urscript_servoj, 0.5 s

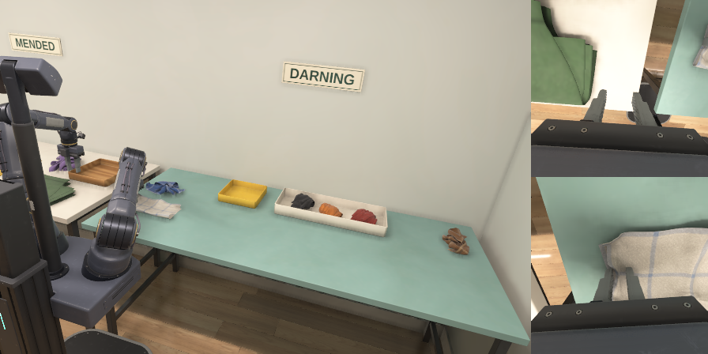R joints -31 75 1 47 -19 69 40, 566 120 13, 0 1 -100, 0 -100 -1, 19. L joints 4 19 -10 86 -17 71 -8, 463 363 182, 0 0 -100, 0 -100 0, 40. Torso joints 457. Base. Camera -740 -907 861, 89 23 -40, 28 -96 8
servoj([-0.5439, 1.3173, 0.0226, 0.8158, -0.3391, 1.2086, 0.6996]) # right
rq_move(210) # right
servoj([0.0663, 0.3278, -0.1797, 1.5038, -0.3003, 1.2447, -0.1426]) # left
rq_move(163) # left
set_torso([0.457])
set_base([0.000, 0.000, 0.0000])

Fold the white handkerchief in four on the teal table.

servoj([-0.5372, 1.3084, 0.0191, 0.8421, -0.3418, 1.1914, 0.6984]) # right
rq_move(224) # right
